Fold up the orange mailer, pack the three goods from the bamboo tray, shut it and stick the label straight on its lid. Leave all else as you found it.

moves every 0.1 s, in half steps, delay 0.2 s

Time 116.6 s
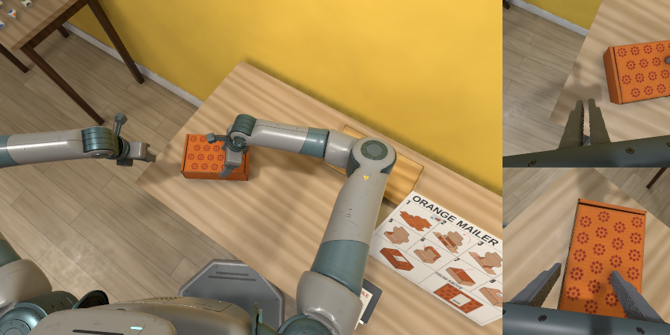C569 R464737350466594503504498600096e564660314 L406725347521595523598480494006e317635299

R578416468492546501500 L583472480492500410500
R609450458490564499482 L579470482492500414505
R623482455488572499500 L571472487492500422500
R615492458488568499500e590486433 L560474492493498432500
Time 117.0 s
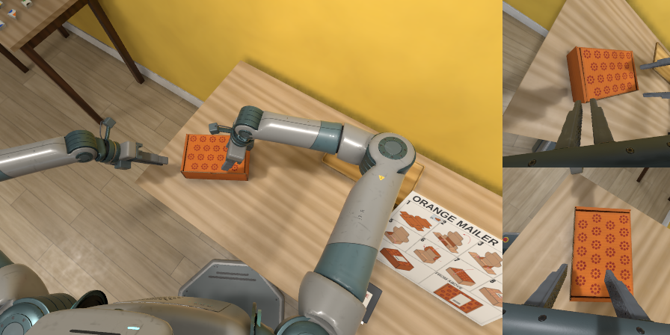C569 R474724346467594507525502597054e575651309 L419721343564575516577436495021e308646288

R603498461488562499500 L550476492494498438500e494582474
R595498461490558499482 L543478491494498444505e500590476
R593498461490556499500 L543480491494500444500e504598476
R595498461490556499500 L543478489494500446500
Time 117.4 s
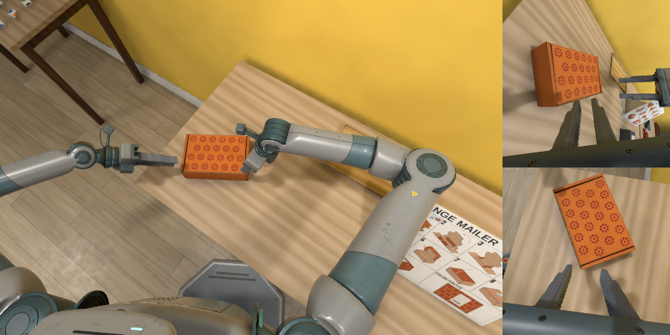C569 R492723340471595513559507580036e589649298 L428718342586549514549413499026e306658283

R596498463490556499500 L543476489494500444500
R609498458490564499482 L535478489497500454500
R631498449488578499500 L522486494498498470500
R652496441486590499482
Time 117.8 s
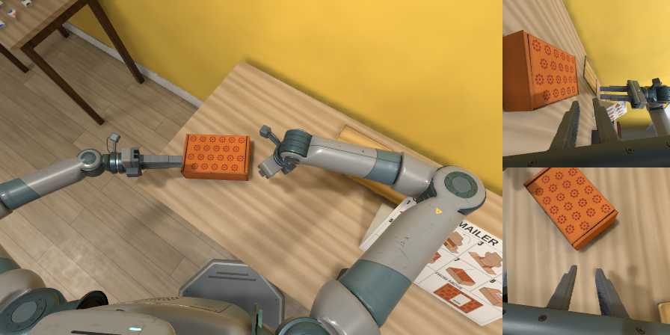C569 R508723334476596516582511557018e600649286 L435715341597523512522403502026e308675279

R664496434484596499500
R640496444486582499500e558488390
R590498462490554499500
hold
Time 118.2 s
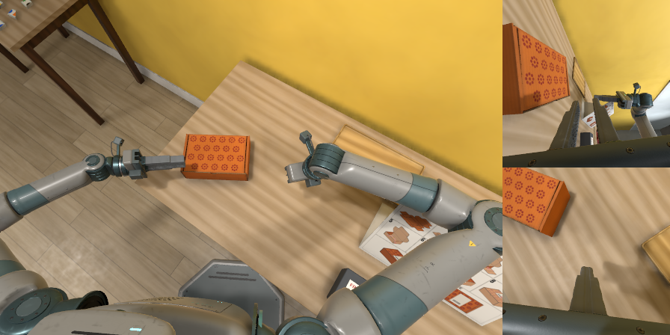C569 R532722324485597518599513509000e613648266 L436714340598517513516401502026e309679278

hold
hold
hold
L537498455500508500500e510524501
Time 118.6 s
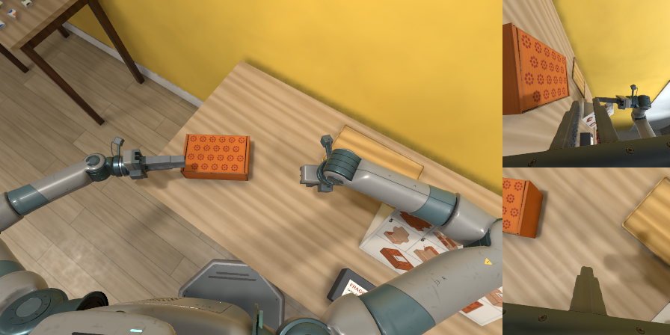C569 R537722323487598518599513498000e615647262 L436714341598517513516401503026e309679278

L574498415500514500500e520546501
L606500382500518498500e532564504
L615498374502518498500e537556517
L615498372502520498500e543540535
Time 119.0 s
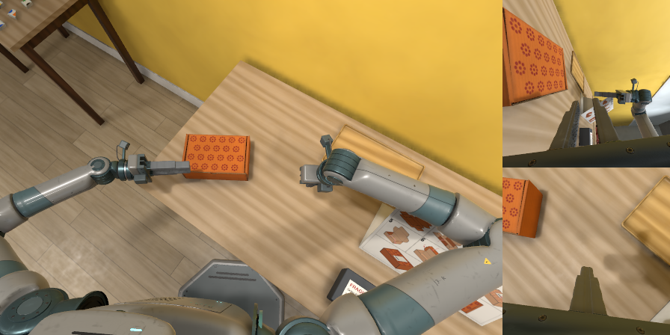C569 R537722322488598518599513498000e615647262 L445714331598517507516401502026e311685278

L615498370502520500500
L615498370500520500500
L615498368500520500500
L615498368500522500500
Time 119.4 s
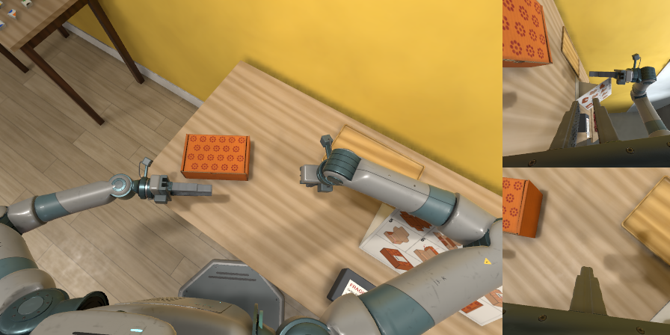C569 R537722322488598518599513498000e615647262 L464714310599516497516401499026e319690285

L615498368500522500500
L615498370500522500500
L613500370500520500500e662454641
L611502368500520500500
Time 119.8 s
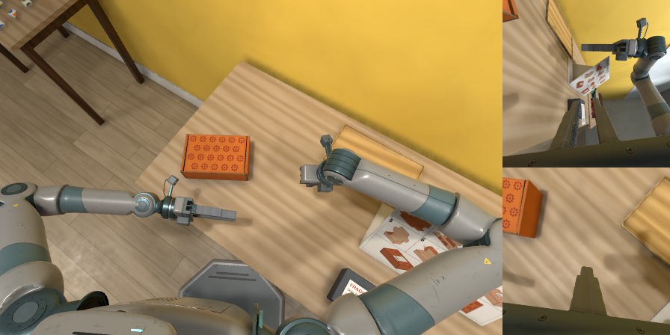C569 R537722322488598518599513498000e615647262 L484714289598515486515401498026e335686305

L611504368500520502500
L611502368502522502500
L611502368502522502500
L611502370502520502500
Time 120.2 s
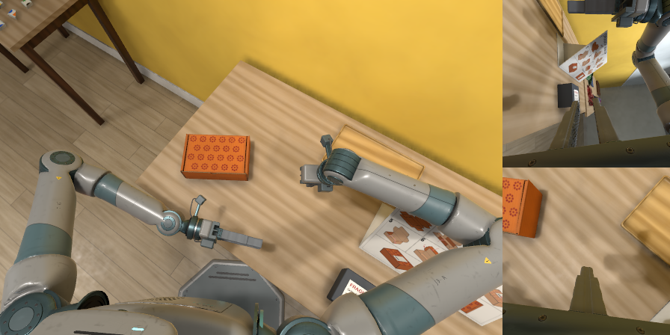C569 R538722322488598518599513498000e615647262 L505715266595515473514401496026e366681324

L611500368500520500500
L611500370500520500500
L605498374500520500500
L574498411
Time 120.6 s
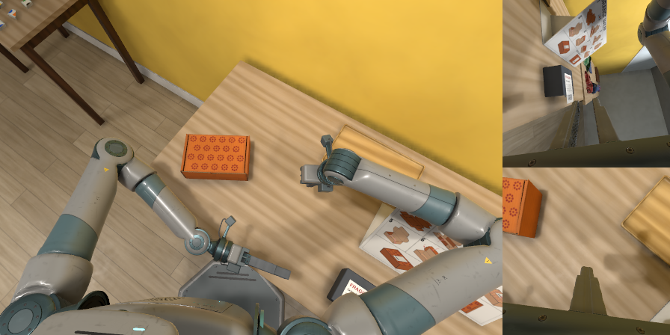C569 R538722322487598518599513498000e615647262 L524715245591515462514401494026e401682328

L539498449
L511498481
hold
hold
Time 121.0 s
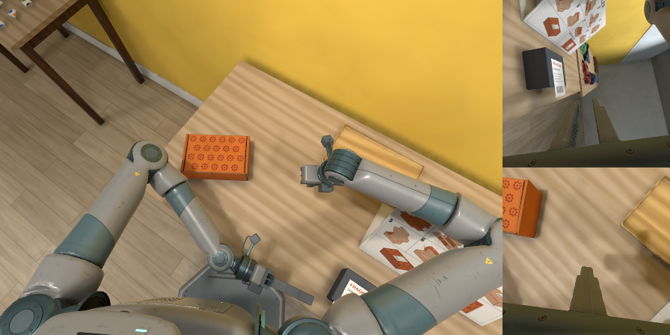C569 R538722322487598518599513498000e615647262 L531715236590515458514401493026e417682326

hold
L510530493
L517558489
L523584484
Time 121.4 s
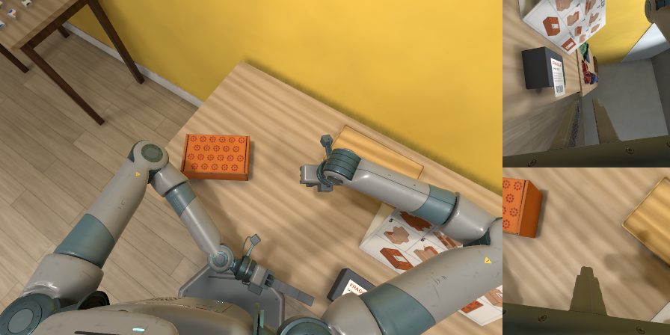C569 R538722322487598518599513498000e615647262 L531716236590515458514401493026e418682326

L525590482
L533588480
L542580475
L558564468
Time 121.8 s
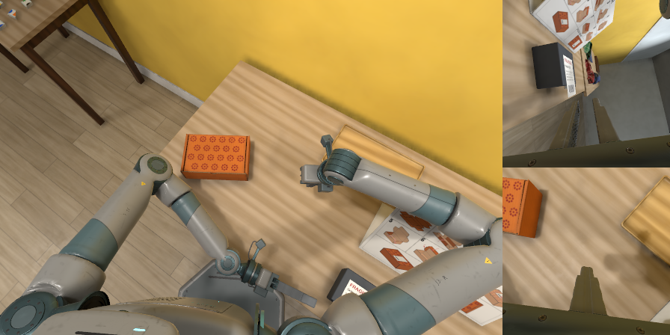C569 R538722322487598518599513498000e615647262 L536730234590515458513401493026e418697319

L570548463
L579530460
L580522462
L558512472
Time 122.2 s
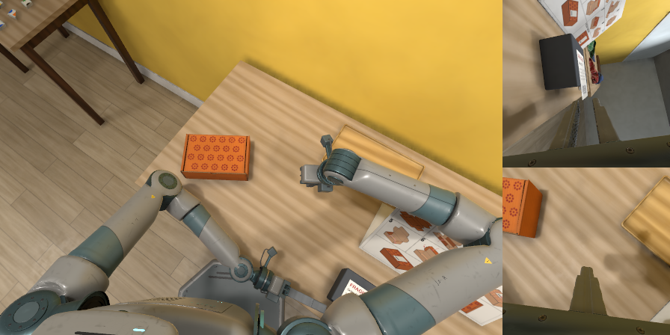C569 R538722322487598518599513498000e615647262 L548740227590515458513401494026e425706310

L531504484502500502494
hold
L500498498502500500494
L498498498500500500500
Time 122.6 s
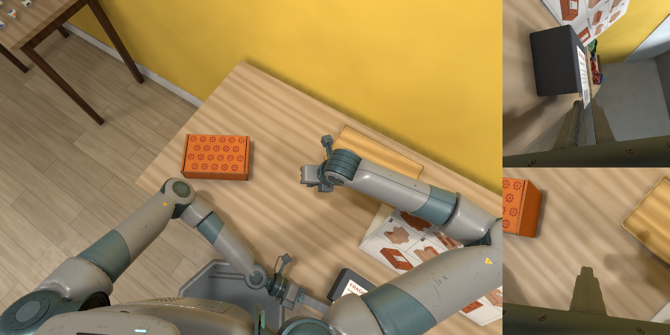C569 R538722322487598518599513498000e615647262 L554741225589516458514401493020e433706307

L498498498500500500495
hold
L498498498500500500497
hold
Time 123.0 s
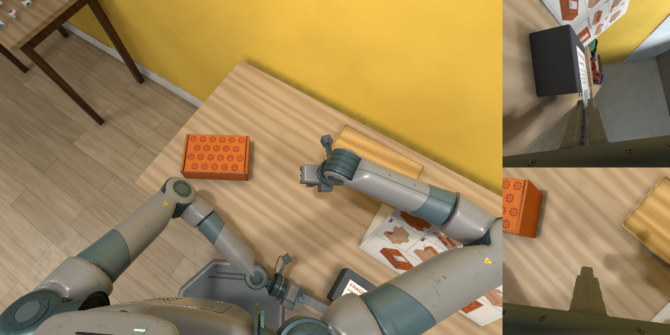C569 R538722322487598518599513498000e615647262 L554741225589516458514401493008e433706307

L498492498e500500500
L498452498e520458523
L492406503500498500500e533414546
L469384522500496500500e515392565
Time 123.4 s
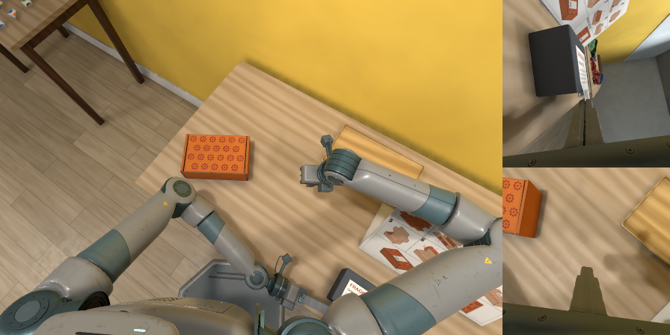C569 R538722322487598518599513498000e615647262 L554739225590516458514401493000e434705308

L441394546500492500500
L415428574500490500500
L398456593500488500500
L389478604500486498500
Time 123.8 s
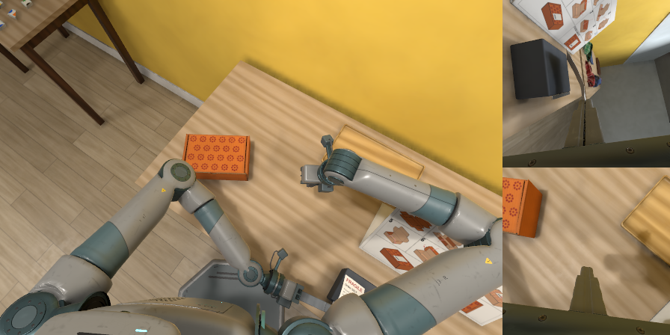C569 R538722322487598518599513498000e615647262 L547723231591516462515401493000e432689319

L387486608500484498500
L387490608500484498500
L387492608500486500500
L385492608500486500500
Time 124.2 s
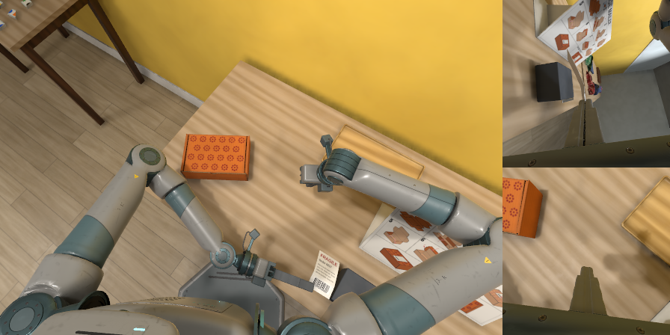C569 R537722323487598518599513498000e615647262 L529720249594516469515401495000e408685326

L385492608500486498500
L385490608500484498500
L385492606500484498500
L385492608500484500500
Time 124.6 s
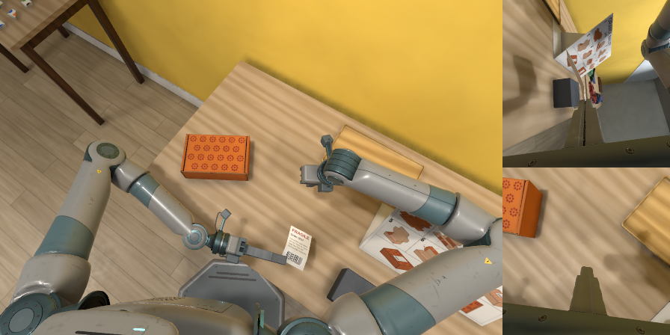C569 R538722322487598518599513498000e615647262 L511719267596516477515401496000e378683326

L385492608500484500500
L385490608500486500500
L385492608500486500500
L385494608502484500500
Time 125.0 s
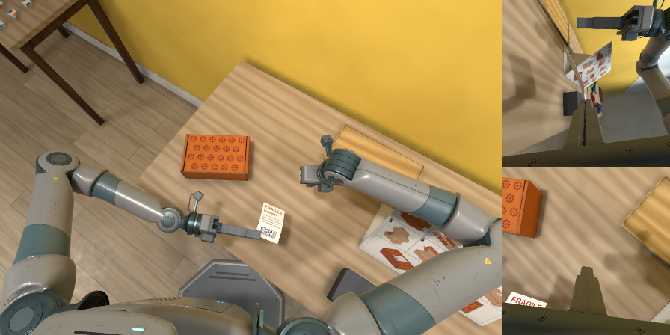C569 R538722322487598518599513498000e615647262 L493717285598516485516401498000e348683315

L384496610502484500500e371566345
L381494609502484500500
L381492609500484498500
L383490609500484498500
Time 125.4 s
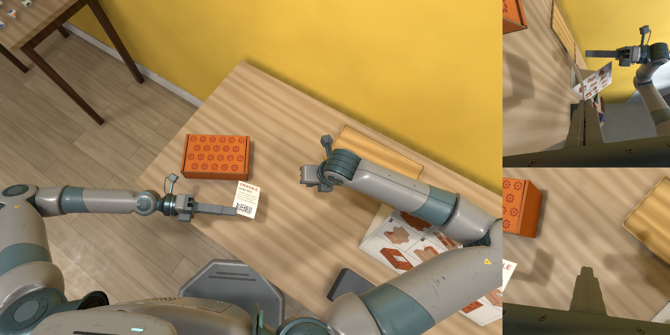C569 R537722322487598518599513498000e615647262 L474717303598516494516401498000e325691292

L386490610500484498500
L386488610500484498500
L386488610500484498500e465486456
L386488610502484500500
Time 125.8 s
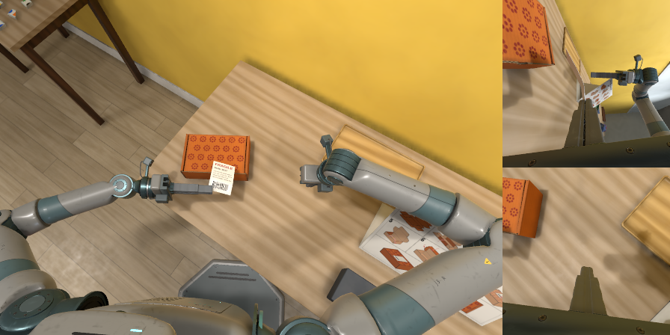C569 R537722322487598518599513498000e615647262 L455715321599516502516401500000e316693277

L391490604502484500500
L423492574
L457496541
hold
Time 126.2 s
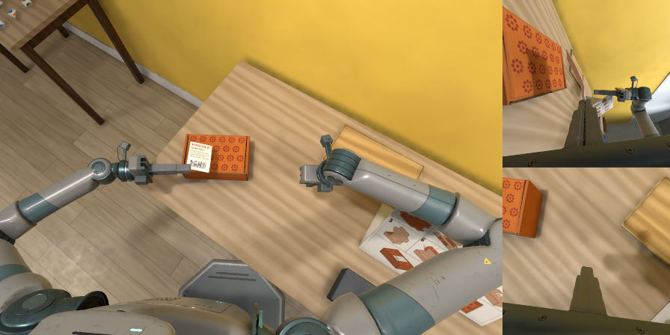C569 R537722322487598518599513498000e615647262 L438714338598516510516401501000e311690272

L498498502500498500500
hold
hold
hold
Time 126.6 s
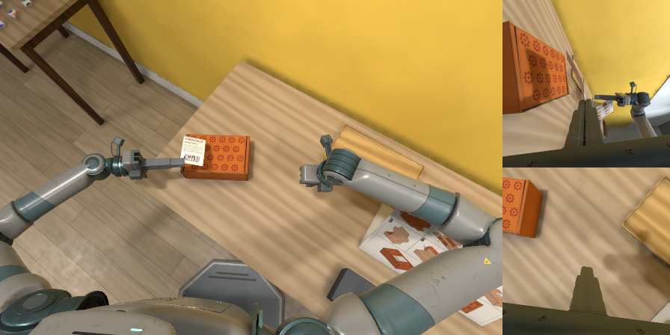C569 R537722322487598518599513498000e615647262 L436714340598516511516401501000e311690272

R454502531498500502500 L519510507
R410504562496500504500 L535522518
R372506591494500504500e409510655 L550534527500502500500
R359508602492500505500e395506658 L552540532
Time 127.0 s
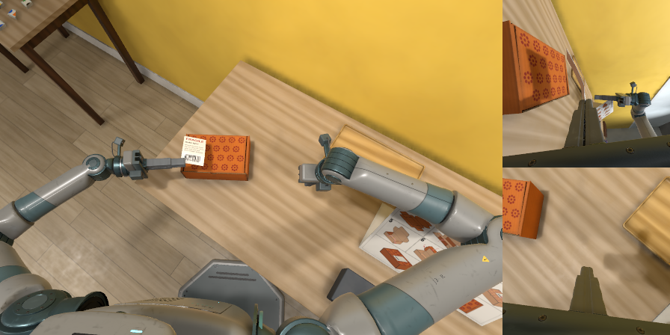C569 R532722326486598517599514498000e612648269 L438715340598516511516401501000e312691274

R355506602492500507500 L552540530500502500500
R355506598494500506500 L552540524500502500500
R356504596494500506500 L545546517
R356506596494500506500 L535556512e543540519
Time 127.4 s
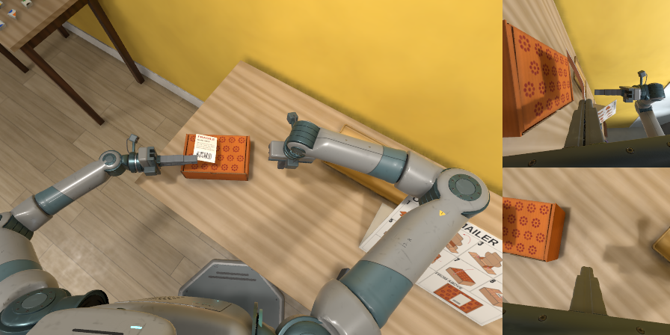C569 R509724343484598512599517497000e594649293 L447722346598516510516401501000e321698280

R354508595496500506500 L521566507500500500500e537540507
R348512587496500506500 L508568501e530538498
R343518575 L504548496
R342526563e347522571 L500526496
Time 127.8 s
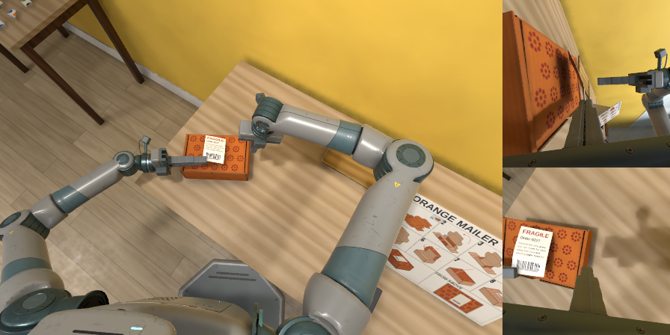C569 R486726359481598508598519497000e572652311 L451732348598515509515401501000e327704282

R359548548e359532554
R384568538e380542537
R427570523e419544520 L502498498
R465558513
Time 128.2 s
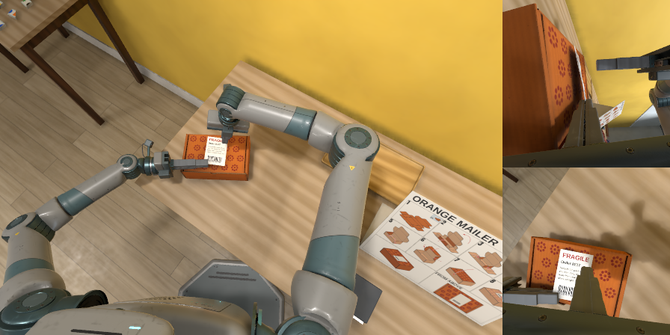C569 R462732368480598507598520496000e549656321 L451736348598515509515401501000e328706281

R492534505
L504496496500500500513
R502506498 L504496496
L502496498
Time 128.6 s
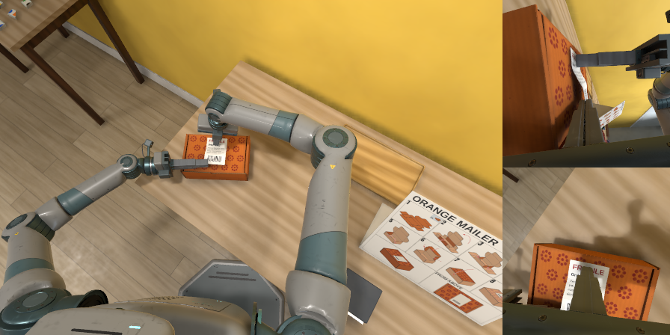C569 R457739370480598508598520497000e543661322 L451736347598515510515401501011e328706281

hold
L496496500
L478492496
L455490493
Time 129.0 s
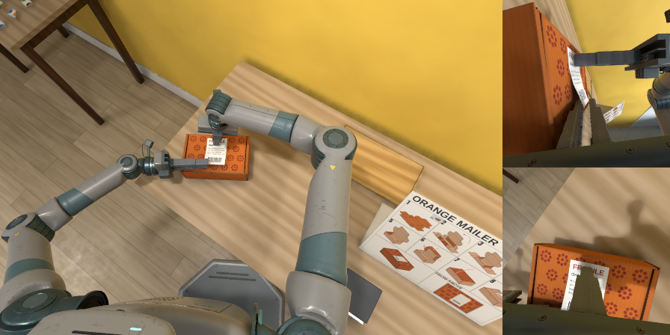C569 R457739370480598508598520497000e543661322 L451735347598515509515401502014e328706281

L441486490
L439482490500500500495
L463470493500498500500
L498464496500496500500
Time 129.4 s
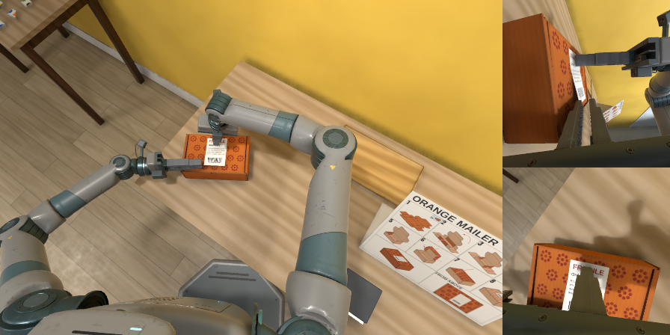C569 R457739370480598508598520497000e543661322 L443733346598515510515401502012e323704277

L548476505502496500497e516496527
L583500512
L595528513
L585544512
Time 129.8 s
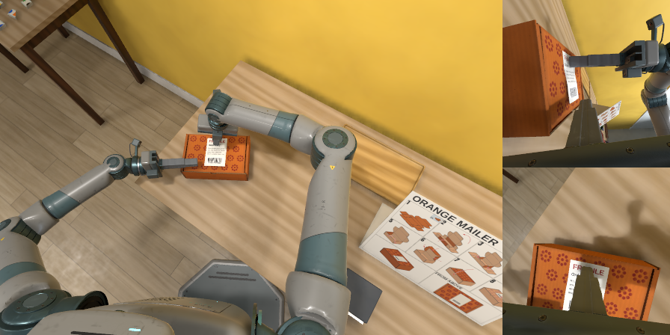C569 R457739370480598508598520497000e543661322 L449730347598515512515401501000e323702279

L559546508
L534538502
R502502496 L514524499
R501502492 L506512498
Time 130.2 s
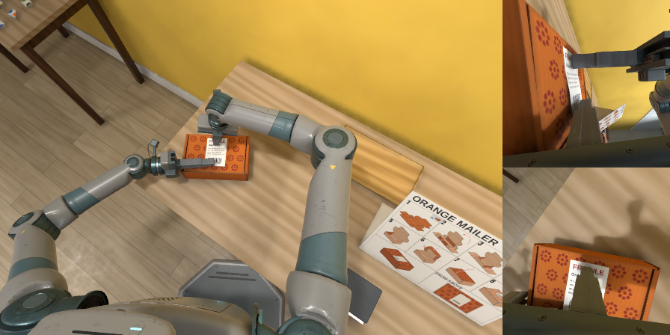C569 R457739370480598508598520497000e543661322 L458737349598515512515401501000e332709283

R500502478
R499504464
R501506452
R500506446
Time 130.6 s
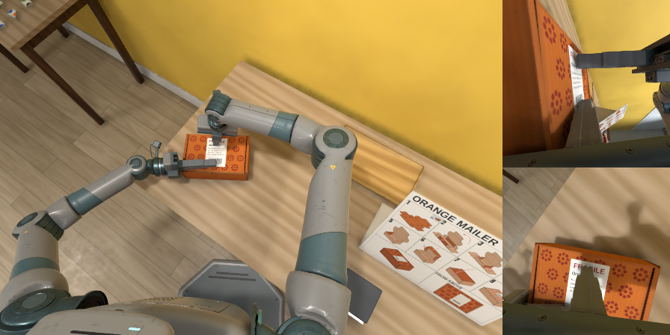C569 R456739368480598509598520497000e544660322 L458738349598515512515401501000e332709283

R500506444
R500506446
R501506458
R504498472498500500510 L502496500498500502522
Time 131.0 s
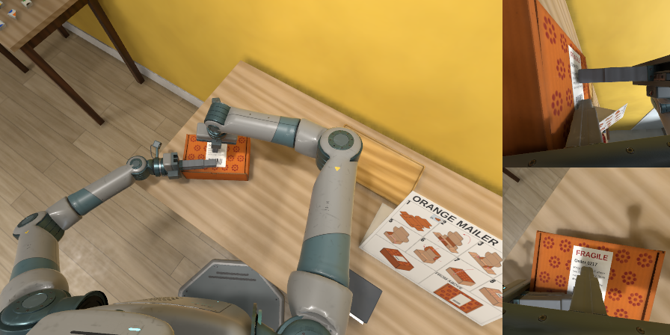C569 R456739361480598509598520497000e547661321 L458738348598515512515401501000e332710283

R514458477496500500507e516476499 L490462495
R534418472498500500506e538446495 L473430488498498506519
R567400459502500500500 L444408476497498514500
R600412435504500500519 L421394466499500518506
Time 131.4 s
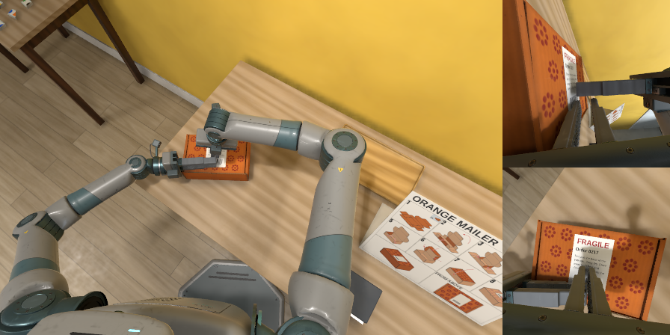C569 R458735356480598509598521496009e550658320 L457733348598515511515401502028e330707283

R625432419506500500500 L409398458497500520500e401362487
R636444414506500500512 L405402457497502520506e408364476
R640448416506500500500 L403404457497502520500
R633454420506500500500 L407410460497502520500
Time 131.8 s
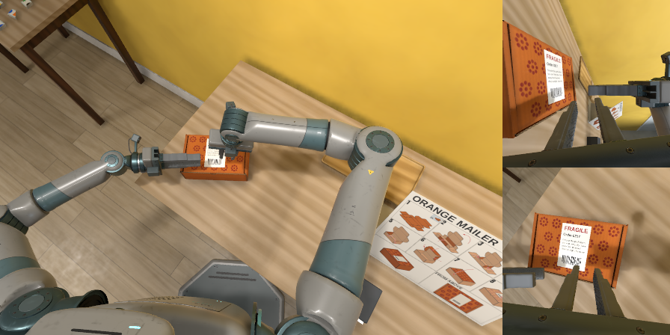C569 R478721344480597513598521497040e570650312 L441715342596526512526404503040e314685281

R596466441 L434436471
L465464482499500508500
hold
hold
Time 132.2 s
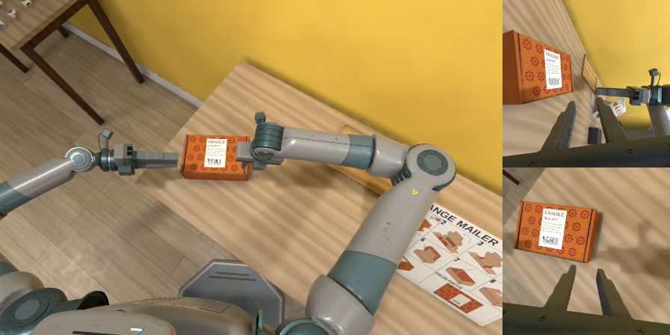C569 R492716335480597516598521498040e587647300 L431705337593534512534406504040e304670275

hold
hold
hold
R502498496
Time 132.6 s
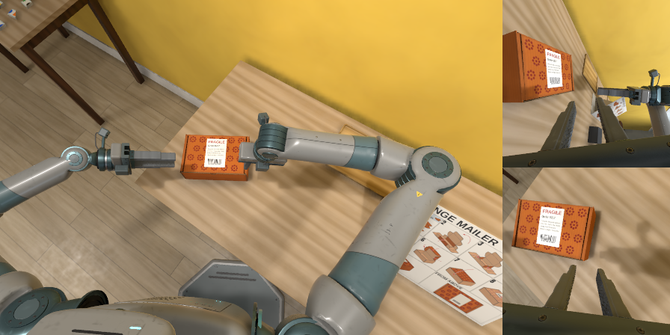C569 R492716335480597515598521498040e587646300 L431705338593534511534406504040e304670275

R504498496 L504496496
hold
hold
L502498498
hold
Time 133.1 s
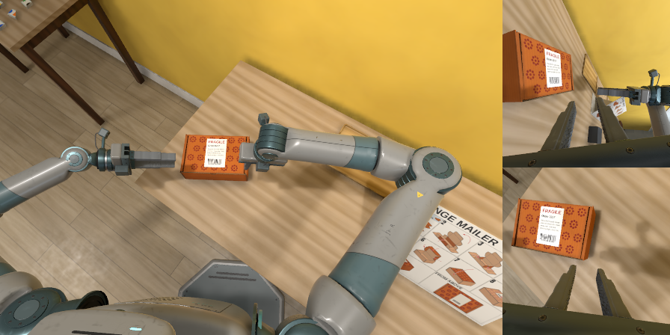C569 R493716335480597515598520498040e587646300 L431705337593534511534406504040e304670275

hold
hold
hold
hold
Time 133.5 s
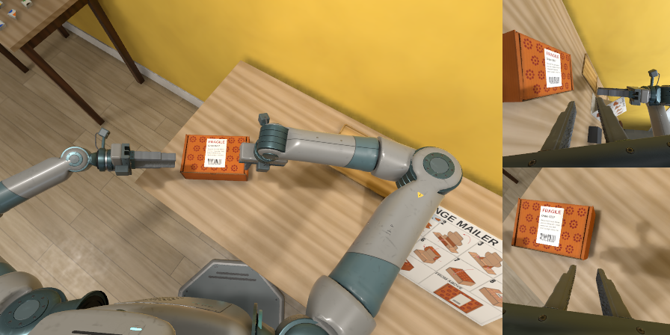C569 R493716335480597515598520498040e587646300 L431705337593534511534406504040e304670275

hold
hold
hold
hold
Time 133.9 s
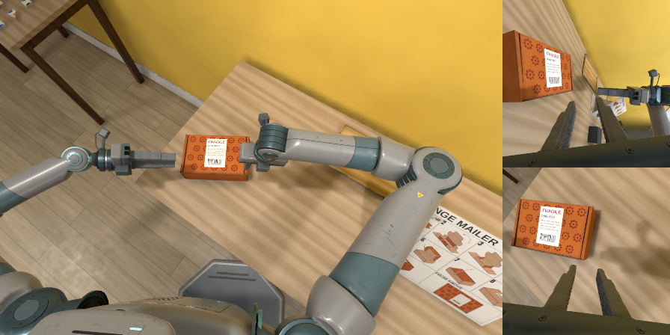C569 R493716335480597515598520498040e587646300 L431705337593534511534406504040e304670275

done
